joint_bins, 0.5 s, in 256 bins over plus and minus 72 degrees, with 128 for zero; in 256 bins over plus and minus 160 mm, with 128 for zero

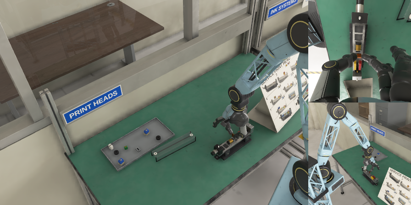R joints 36 18 10 137 -8 23 -1, 454 -202 104, 4 -2 -100, 95 -32 5, 10, tips 0 -19 175, 30 95 176, 0 15 178, -30 95 176. Torso joints 478. Base. Camera 107 789 1279, 47 -56 -68, -81 -57 -8

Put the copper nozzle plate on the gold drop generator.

127 130 127 129 127 125 130 0 128 128 128 128 128 128 128 128 128 128 128 128 128 128 128 128
